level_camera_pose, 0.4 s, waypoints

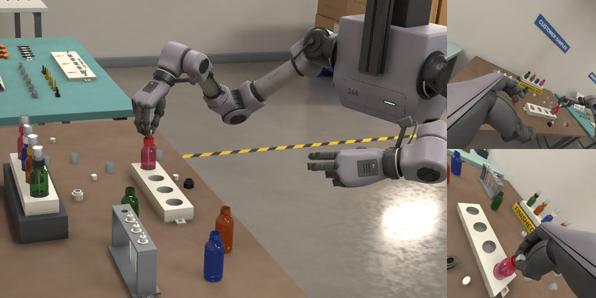R -168 645 1857, -4 100 -2, -62 -4 -79, 5, tips 14 39 123, 21 59 125, 5 59 125, -12 43 56, -28 40 51. L 255 536 1420, -41 34 85, 90 0 44, 62, tips 15 -9 125, 24 -85 125, 5 -86 125, -11 -40 66, -27 -37 60. Base. Camera 787, 2 35 94, 100 -5 0
R458661714496600498438496421005t500500500i500500500m500500500r500500500l500500500 L564634605459534585590500544062t500500500i500500500m500500500r500500500l500500500 B500500500

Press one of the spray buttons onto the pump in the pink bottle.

R460667715498600499438498421000t510546468i498472486m500474484r500500501l500501499
